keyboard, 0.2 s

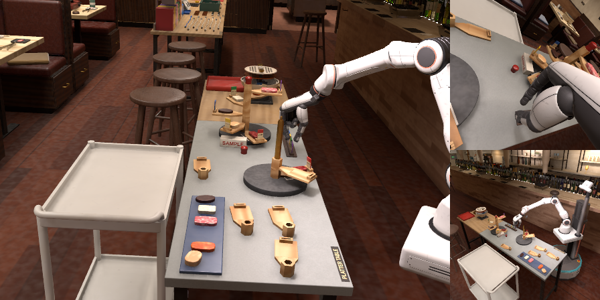R 294 684 1794, 3 100 3, -83 1 56, 4, tips 21 48 177, 22 84 178, 9 62 105, -14 57 93, -30 56 84. Base. Camera 789, 2 39 92, 100 -5 0

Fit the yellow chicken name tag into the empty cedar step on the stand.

> d5 f3 w34 i3 q7 l1
